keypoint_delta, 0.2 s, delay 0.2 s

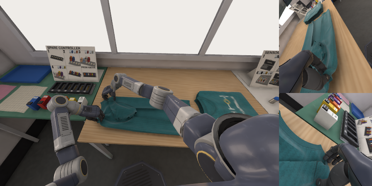R -230 637 488, 1 100 0, -99 1 11, 50, tips 15 14 125, 21 79 125, 4 79 125, -13 79 122, -28 81 109. L -254 594 284, 7 100 1, -98 7 -19, 0, tips 14 -44 122, 16 -59 125, 4 -58 125, -13 -51 121, -28 -53 109. Base. Camera 1454, 0 76 65, 100 0 0

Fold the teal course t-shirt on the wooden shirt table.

R500504499472500503531499497t501522496i500488499m500493499r500492500l500492500 L500500500t506469482i504523490m501511495r500500500l500500500 B500500500
